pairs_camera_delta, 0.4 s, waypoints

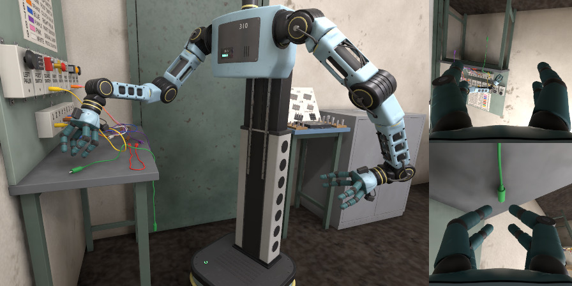R -432 24 757, -21 94 -28, 94 11 -34, 25, tips 18 -20 131, 19 21 131, -19 21 131, -19 -21 131. L 407 163 839, -93 35 11, 2 36 -93, 112, tips 19 66 131, 19 -66 131, -19 -66 131, -19 66 131. Base. Camera 1101, 2 -97 -24

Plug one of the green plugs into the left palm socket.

R: position x=+1 y=+44 z=+8 rotation rx=-15.0 ry=-1.5 rz=+5.4 grip=+1 thumb thumb_x=+0 thumb_y=+0 thumb_z=+0 index index_x=+0 index_y=+1 index_z=+0 middle middle_x=+0 middle_y=+0 middle_z=+0 ring ring_x=+0 ring_y=+0 ring_z=+0 | L: position x=+1 y=+0 z=+1 rotation rx=-0.1 ry=+0.0 rz=+0.0 thumb thumb_x=+0 thumb_y=+0 thumb_z=+0 ring ring_x=+0 ring_y=+0 ring_z=+0 | base forward=+0 left=+0 turn_left=+0.0
